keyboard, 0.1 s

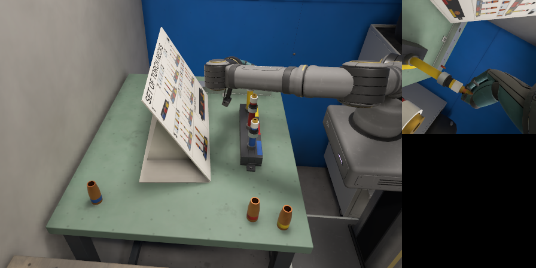R 158 440 822, 87 34 36, -38 -1 93, 0, tips 14 36 103, 18 46 105, 4 36 100. Base. Camera 627, 0 64 77, 100 0 0

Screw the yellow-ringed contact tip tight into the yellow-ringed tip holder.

> index 0 1 0 middle 0 1 0
